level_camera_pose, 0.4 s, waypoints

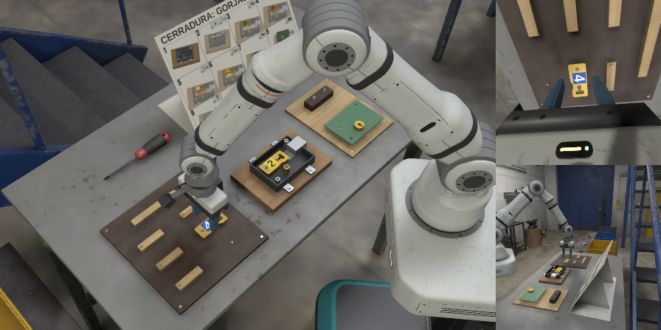R -94 1071 700, 0 100 0, -69 0 72, 48. Base. Camera 1124, 0 78 62, 100 0 0
R476768425500600500431500572048 B500500500

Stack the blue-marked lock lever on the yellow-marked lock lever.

R477775425500600500430500571048
